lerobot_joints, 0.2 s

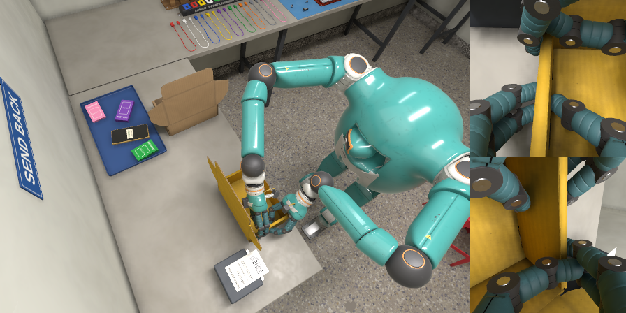R joints 107 47 -91 86 113 -35 -35, 582 40 63, 19 63 -75, 2 77 64, 0, tips 0 20 127, 12 15 150, -12 19 150. L joints 106 42 -92 117 -137 85 16, 528 48 37, 68 6 -73, 2 -100 -7, 5, tips 0 9 144, 12 -13 145, -12 -13 145. Torso joints 435. Base. Camera 794 163 956, -28 -40 -88, -87 50 5
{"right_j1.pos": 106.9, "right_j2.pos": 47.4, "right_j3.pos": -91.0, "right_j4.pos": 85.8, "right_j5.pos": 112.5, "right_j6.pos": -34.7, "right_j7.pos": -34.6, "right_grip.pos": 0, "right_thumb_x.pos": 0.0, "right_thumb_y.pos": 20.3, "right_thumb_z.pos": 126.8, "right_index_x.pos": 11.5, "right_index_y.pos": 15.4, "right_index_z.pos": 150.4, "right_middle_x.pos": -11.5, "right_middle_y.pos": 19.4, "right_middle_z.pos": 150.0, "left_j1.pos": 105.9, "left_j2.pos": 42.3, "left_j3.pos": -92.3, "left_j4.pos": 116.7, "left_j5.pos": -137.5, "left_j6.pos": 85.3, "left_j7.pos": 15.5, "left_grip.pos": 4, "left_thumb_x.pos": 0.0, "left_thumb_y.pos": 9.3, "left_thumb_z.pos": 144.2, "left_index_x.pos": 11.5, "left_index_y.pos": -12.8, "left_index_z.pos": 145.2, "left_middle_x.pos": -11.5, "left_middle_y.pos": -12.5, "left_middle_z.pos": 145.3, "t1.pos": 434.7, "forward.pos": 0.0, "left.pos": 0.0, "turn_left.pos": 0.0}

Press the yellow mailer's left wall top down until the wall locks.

{"right_j1.pos": 108.1, "right_j2.pos": 46.0, "right_j3.pos": -91.6, "right_j4.pos": 84.5, "right_j5.pos": 112.0, "right_j6.pos": -37.1, "right_j7.pos": -33.0, "right_grip.pos": 0, "right_thumb_x.pos": 0.0, "right_thumb_y.pos": 7.3, "right_thumb_z.pos": 138.8, "right_index_x.pos": 11.5, "right_index_y.pos": -11.6, "right_index_z.pos": 138.4, "right_middle_x.pos": -11.5, "right_middle_y.pos": -7.6, "right_middle_z.pos": 139.0, "left_j1.pos": 106.1, "left_j2.pos": 42.4, "left_j3.pos": -92.2, "left_j4.pos": 116.6, "left_j5.pos": -137.3, "left_j6.pos": 85.0, "left_j7.pos": 15.2, "left_grip.pos": 0, "left_thumb_x.pos": 0.0, "left_thumb_y.pos": 7.3, "left_thumb_z.pos": 143.2, "left_index_x.pos": 11.5, "left_index_y.pos": -7.8, "left_index_z.pos": 143.3, "left_middle_x.pos": -11.5, "left_middle_y.pos": -9.5, "left_middle_z.pos": 144.3, "t1.pos": 433.2, "forward.pos": 0.0, "left.pos": -0.1, "turn_left.pos": 0.0}
